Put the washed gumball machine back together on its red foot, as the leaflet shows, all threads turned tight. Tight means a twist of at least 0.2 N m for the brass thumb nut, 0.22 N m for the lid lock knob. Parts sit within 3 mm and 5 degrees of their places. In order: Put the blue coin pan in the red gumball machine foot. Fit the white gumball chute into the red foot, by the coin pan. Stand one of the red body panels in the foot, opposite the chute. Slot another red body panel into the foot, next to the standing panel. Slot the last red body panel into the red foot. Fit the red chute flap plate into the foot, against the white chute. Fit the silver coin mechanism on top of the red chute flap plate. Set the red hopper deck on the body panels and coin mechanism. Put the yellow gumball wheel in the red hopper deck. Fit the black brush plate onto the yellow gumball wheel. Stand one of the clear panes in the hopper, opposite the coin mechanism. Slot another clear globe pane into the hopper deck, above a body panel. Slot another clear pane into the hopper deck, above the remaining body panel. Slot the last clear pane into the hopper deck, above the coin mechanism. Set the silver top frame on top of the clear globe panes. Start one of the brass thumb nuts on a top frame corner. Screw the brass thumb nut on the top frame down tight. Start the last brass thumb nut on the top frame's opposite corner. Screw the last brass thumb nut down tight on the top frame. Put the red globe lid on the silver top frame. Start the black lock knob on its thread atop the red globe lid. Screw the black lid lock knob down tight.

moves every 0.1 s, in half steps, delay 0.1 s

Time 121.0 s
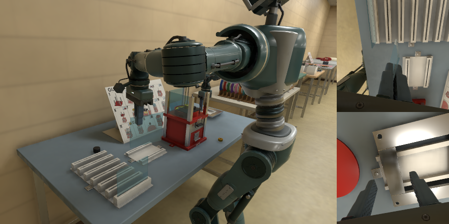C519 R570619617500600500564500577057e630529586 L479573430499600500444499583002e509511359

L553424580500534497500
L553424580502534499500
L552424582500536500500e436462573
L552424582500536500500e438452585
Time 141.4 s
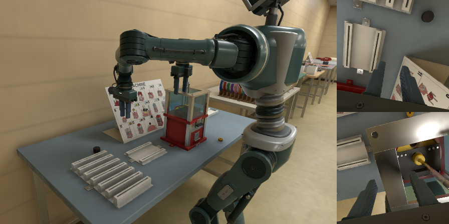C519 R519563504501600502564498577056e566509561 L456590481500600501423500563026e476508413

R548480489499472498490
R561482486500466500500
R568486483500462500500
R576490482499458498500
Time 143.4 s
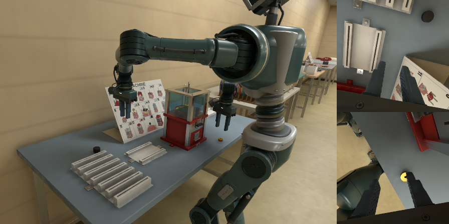C519 R578610509501600501437500577046e589528577 L456590481500600501423500563026e476508413

R515548547500470500500e560516523
R512538540500476500500e557520515
R507526528500484500500e542514510
R503510513
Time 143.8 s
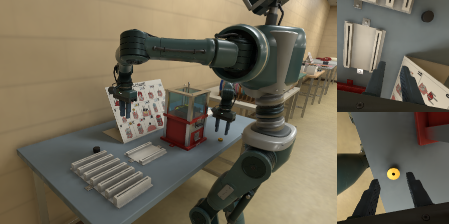C519 R581620518500600500422500563046e601531582 L456590481500600501423500563026e476508413

hold
hold
hold
R500516497500506500500e512524495
R502532496500512500500e525544492
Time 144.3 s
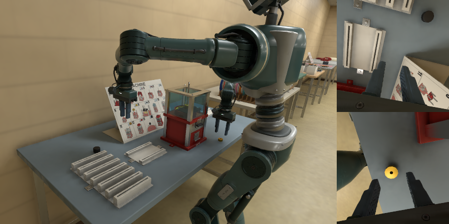C519 R581621519500600500421500562046e603532582 L456590481500600501423500563026e476508413

R503540497500510500500
R502538499
R499532498
R500522500
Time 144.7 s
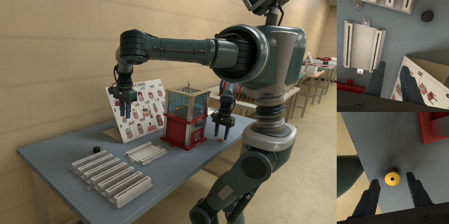C519 R581628519500600500425500566046e607539581 L456590481500600501423500563026e476508413

R500512500
hold
R500500500
hold
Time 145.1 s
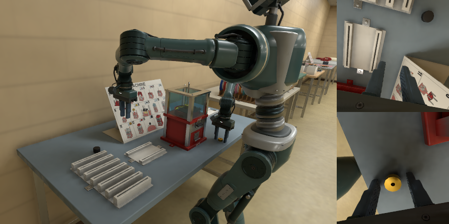C519 R581632518500600500425500566046e607541580 L456590481500600501423500563026e476508413

R500500500500500500460
R500500500500500500460
R500500500500500500460
R500500500500500500464
hold
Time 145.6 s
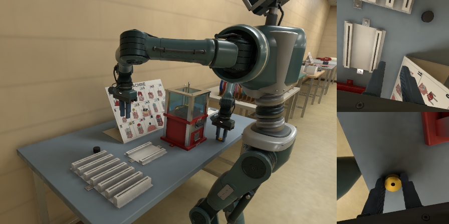C519 R581632518500600500425500566026e607541580 L456590481500600501423500563026e476508413

hold
R500496500
R500474503
R498448507500498500500
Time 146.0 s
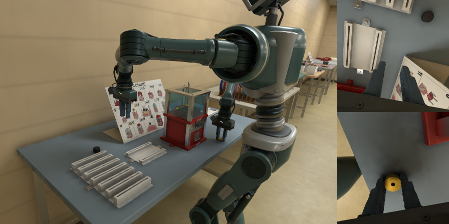C519 R581631518500600500425500566026e607541580 L456590481500600501423500563026e476508413

R494426521500480500500
R488416536500460500500
R485416548502446499500e526418528
R485424551502440499500e531422521
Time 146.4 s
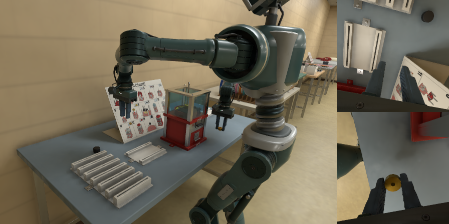C519 R579615524500600500414500550026e609529584 L456590481500600501423500563026e476508413

R485430548502436499500e532426517
R486434545502436499500e543442514
R485434541502436499500e540452508
R485434533499436498500
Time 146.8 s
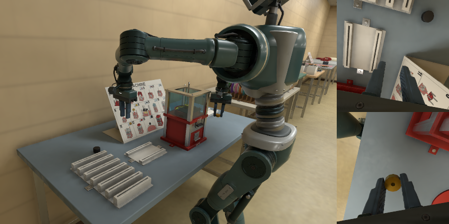C519 R576600534500600501400500507026e617514588 L456590481500600501423500563026e476508413

R486432524500436500500
R488432520502436499500
R490432513502436499500
R491432508502438499500e512452495
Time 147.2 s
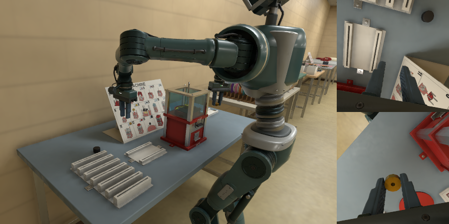C519 R573585540500600500408500460026e623504589 L456590481500600501423500563026e476508413

R491432502502436499500e509454495
R492432496500436500500e505458491
R491430492500436500500
R490430488500436500500
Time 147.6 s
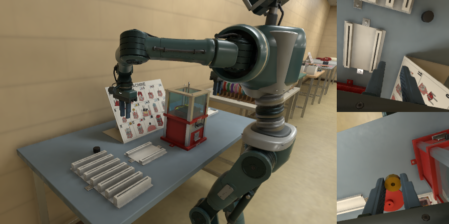C519 R572571540499600500436500423026e625494588 L456590481500600501423500563026e476508413

R485432481502438499500
R477436472502438499500
R467444460502436499500
R458456449499436498500e431464482
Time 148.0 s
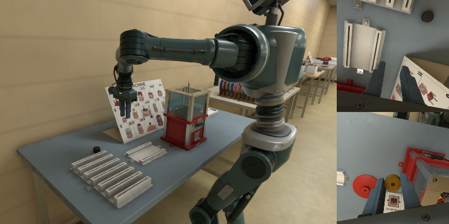C519 R567556535499600501477500403026e623487586 L456590481500600501423500563026e476508413

R449470435499438498500
R442480426500440500500
R434494417500450500500
R428502409498462501500e383490443
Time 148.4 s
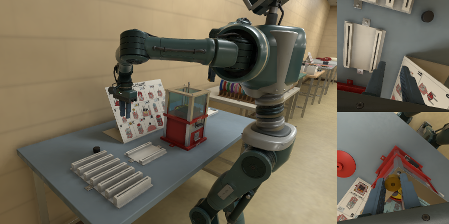C519 R556550521500600501522500403026e604481580 L456590481500600501423500563026e476508413

R424504405498480501500e387492432
R424504405e397496425
R430510412e411504426
R439518426e427510433
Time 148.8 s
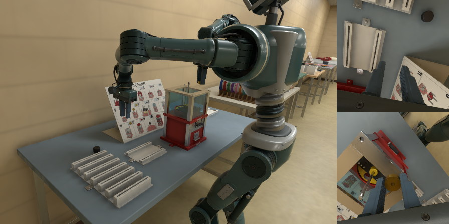C519 R540551501500600500535500406026e580479566 L456590481500600501423500563026e476508413

R457528447e451512453
R473532470e469516471
R488522489
R496508498
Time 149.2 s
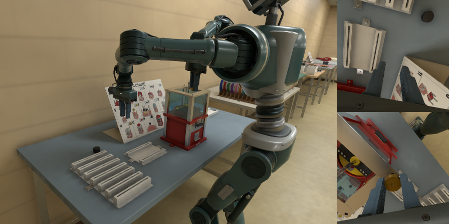C519 R532557491500600500535500406026e568482555 L456590481500600501423500563026e476508413

hold
R501500502500500500500
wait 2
R498504501
R498508504
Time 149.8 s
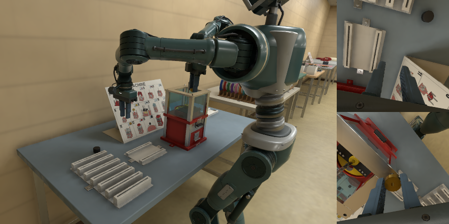C519 R532557491500600500534500406026e567482555 L456590481500600501423500563026e476508413

R498514504
R498518501
R500516500502500499500
R500512500
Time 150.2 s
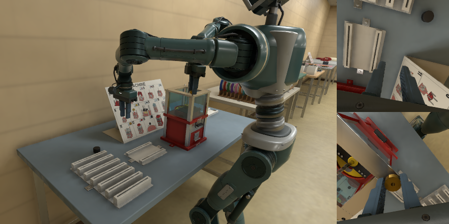C519 R532560491500600500535500406026e567484555 L456590481500600501423500563026e476508413

R498508501500500500500
R498506501
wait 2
R498506501500548500500
R498506501500598500500
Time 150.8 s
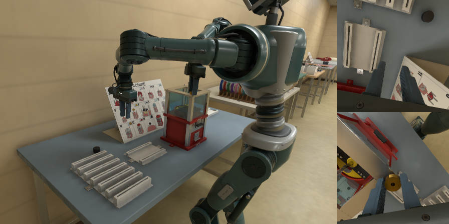C519 R532561491500600500535500406026e566485555 L456590481500600501423500563026e476508413

R498506501500618500500e501474486
R498506501500620500500
R498506501501622502500
R498506501501622502500e503470479
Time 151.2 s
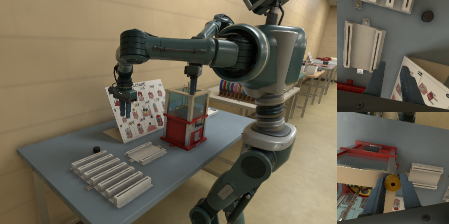C519 R532561491501600500459500409026e567480553 L456590481500600501423500563026e476508413

R498506501500620500500
R497506500500620500500
R497506500500620500500e504466473
R499506498500620500500
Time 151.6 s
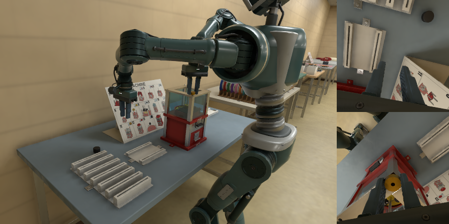C519 R532561491501600500404501473026e568474549 L456590481500600501423500563026e476508413

R499506498501622502500
R499506498501622502500
R499506498500620500500e505464462
R499506498500620500500
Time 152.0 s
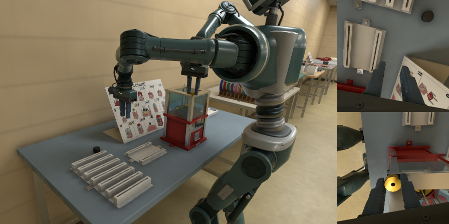C519 R532561491501600501418500557026e569467543 L456590481500600501423500563026e476508413

R499506498501622502500
R499506498501622502500
R499506498500620500500
R499506498500620500500
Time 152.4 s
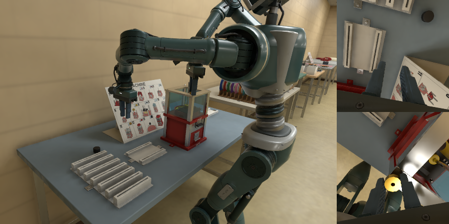C519 R532561491501600500491500600026e571459534 L456590481500600501423500563026e476508413

R499506498501620502500e505484468
R499506498501620502500e501498489
R499506498498622501500e499500496
R499506498498622501500e497500497
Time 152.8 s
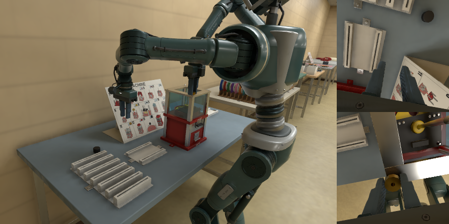C519 R532561491501600500571499571026e573455528 L456590481500600501423500563026e476508413

R499506498500620500500e500494484
R499506498500612500500
R499506498500572500500
R499506498500528500500
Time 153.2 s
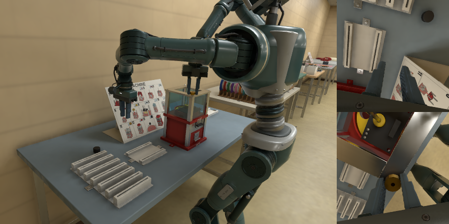C519 R532561491501600500600499493026e573453525 L456590481500600501423500563026e476508413

R499506498500506500500
hold
R499506498500500500510
hold
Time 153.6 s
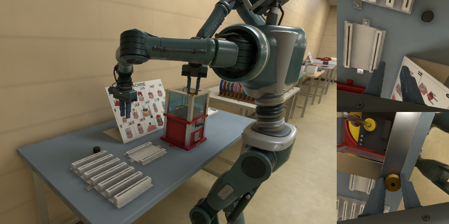C519 R532561491501600500598499481026e574452523 L456590481500600501423500563026e476508413

hold
hold
R500500500500492500500
R500498500500452500500
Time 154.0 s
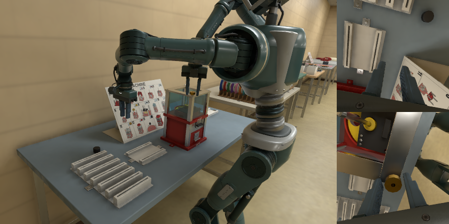C519 R532562491501600500598499481036e573453523 L456590481500600501423500563026e476508413

R500496500500408500500
R500496500500386500500
R498498501500382500500
R498500501500382500500
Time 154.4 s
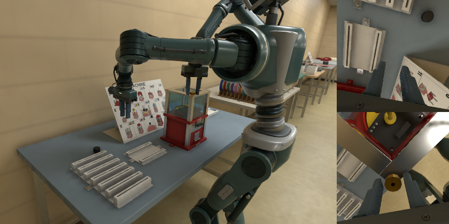C519 R532561491501600500593499536036e572456531 L456590481500600501423500563026e476508413

R500500500500382500500
R500500500500380500500
R500500500500380500500
R500500500500382500500
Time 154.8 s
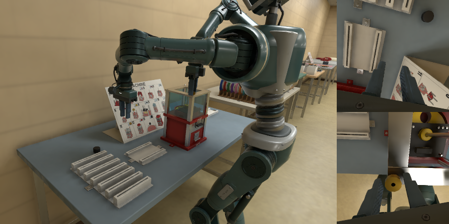C519 R532561491501600500532500595036e570464541 L456590481500600501423500563026e476508413

R502500499500382500500
R500502500500382500500
R500502500500382500500
R500500500502382499500
